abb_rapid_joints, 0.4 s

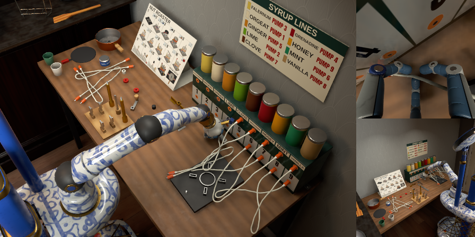R joints 23 56 31 75 130 -33 1, 738 -66 11, 45 -7 -89, -81 -46 -37, 19, tips 0 -17 133, 15 9 133, -15 9 132. Torso joints 514. Base. Camera -22 -772 1324, 38 53 -76, 81 -59 0
MoveAbsJ [22.9,56.1,31.2,75.4,130.1,-33.3,1.5], vmax, fine, tool0;
g_MoveTo 18.6;
Set_thumb [0.0,-17.0,133.1];
Set_index [15.2,9.0,132.7];
Set_middle [-14.9,8.7,132.4];
Set_torso [513.5];
Set_base [0.0,0.0,0.0];

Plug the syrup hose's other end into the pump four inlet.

MoveAbsJ [22.8,56.3,30.8,75.5,129.8,-32.7,1.9], vmax, fine, tool0;
g_MoveTo 2.8;
Set_thumb [0.0,-7.8,133.1];
Set_index [7.5,5.0,132.8];
Set_middle [-8.2,5.1,132.9];
Set_base [0.1,0.0,0.0];
